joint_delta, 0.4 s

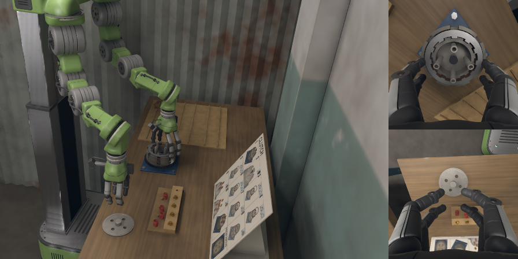R joints 49 5 73 27 131 133 -13, 404 -571 122, 0 0 -100, -8 100 0, 31, tips 18 -24 147, 18 23 146, -18 23 146, -18 -23 146. L joints -43 16 56 26 43 -121 44, 462 -164 69, -2 -2 -100, -77 64 0, 106, tips 19 61 148, 18 -60 148, -18 -66 147, -18 66 147. Torso joints 768. Base. Camera 762 -1493 975, -12 85 -51, 98 18 8

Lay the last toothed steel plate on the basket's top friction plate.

R500500500500500500500501i500500500m500500500r500500500 L501502489502493512492485t500497500i500506501m500500500r500500500 B500500500
